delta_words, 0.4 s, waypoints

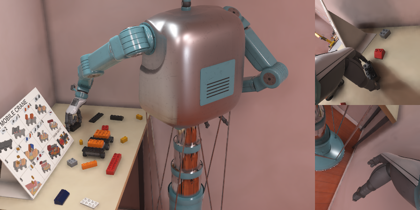R 292 994 1750, 41 91 -4, -78 38 50, 96, tips 15 -12 123, 21 106 124, 4 106 125. L -415 963 1701, 0 100 0, 44 0 90, 53, tips 15 -1 125, 15 -93 126, 6 -44 74. Base. Camera 982, 0 45 89, 100 1 0

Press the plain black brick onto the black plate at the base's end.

R right 0t500500500i500500500 L right 0 close 28t501478499i501522499m500500498 B500500500
